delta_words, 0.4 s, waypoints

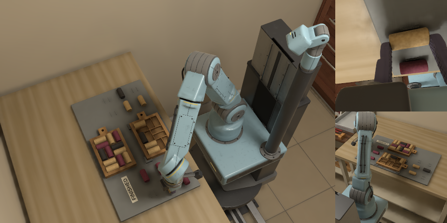R 22 1367 586, 0 100 0, -44 0 90, 47. Camera 1408, 0 83 56, 100 0 0

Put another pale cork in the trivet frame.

R up 24 away 2 close 10
